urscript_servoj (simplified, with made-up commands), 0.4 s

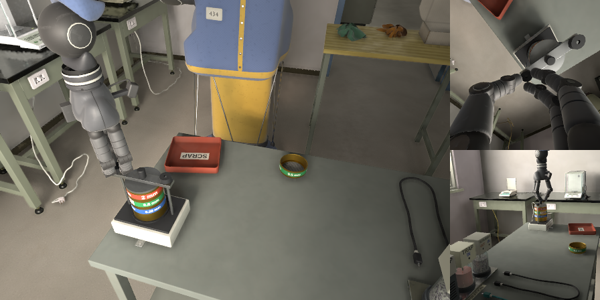R joints 122 13 -127 79 -68 37 105, 895 -67 171, -1 0 -100, 67 74 0, 8, tips 0 -17 176, 15 20 178, -15 8 174. Torso joints 459. Base. Camera 1289 268 580, -75 -19 -63, -24 97 -1
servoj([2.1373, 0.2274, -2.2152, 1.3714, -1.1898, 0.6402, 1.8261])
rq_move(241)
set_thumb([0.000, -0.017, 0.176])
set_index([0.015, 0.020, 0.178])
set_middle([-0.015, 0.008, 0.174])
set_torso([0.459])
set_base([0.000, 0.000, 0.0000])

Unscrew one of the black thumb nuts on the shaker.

servoj([2.2042, 0.1615, -2.3668, 1.3863, -1.0218, 0.7258, 1.0527])
rq_move(255)
set_thumb([0.000, -0.004, 0.171])
set_index([0.015, 0.006, 0.173])
set_base([0.000, 0.000, 0.0005])
